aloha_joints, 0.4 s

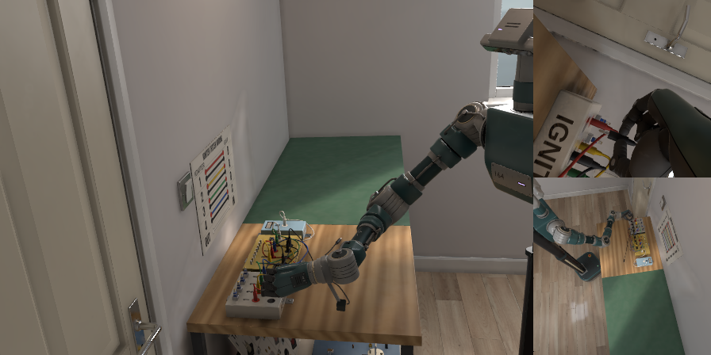R joints 42 19 -57 71 -33 -67 11, 712 -188 89, 39 -86 -31, 91 41 2, 0, tips 18 35 106, 19 55 108, 7 45 65, -10 43 57, -22 41 52. Torso joints 796. Base. Camera 1065 1003 851, -29 -89 -34, -94 33 -8
[0.735, 0.334, -0.995, 1.247, -0.573, -1.175, 0.190, 0.00, 0.018, 0.035, 0.106, 0.019, 0.055, 0.108, 0.007, 0.045, 0.065, -0.010, 0.043, 0.057, -0.022, 0.041, 0.052, 0.796, 0.000, 0.000, 0.000]

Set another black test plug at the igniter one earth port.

[0.723, 0.319, -1.002, 1.197, -0.602, -1.148, 0.231, 0.00, 0.019, 0.039, 0.104, 0.019, 0.052, 0.106, 0.007, 0.045, 0.065, -0.010, 0.043, 0.057, -0.021, 0.041, 0.051, 0.796, 0.000, 0.000, 0.000]
